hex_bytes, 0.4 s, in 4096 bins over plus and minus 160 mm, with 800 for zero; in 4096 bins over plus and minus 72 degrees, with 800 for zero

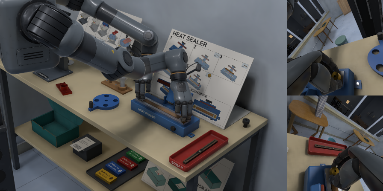R 175 928 1465, 0 100 0, 15 0 -99, 17, tips 17 30 122, 25 65 124, 6 63 123, -14 43 56. L 10 929 1626, 1 100 -1, 16 1 99, 16, tips 17 -29 123, 25 -63 125, 6 -61 124, -14 -43 56. Base. Camera 1001, 1 50 87, 100 -2 0

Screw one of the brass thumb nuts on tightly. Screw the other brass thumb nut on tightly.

8057FD8058098057CBF647D272184E80D86A81F8008528208008008007FF8078008047FA7CCF6A7DC8FE85780B75E83880079E82E800800800800800800
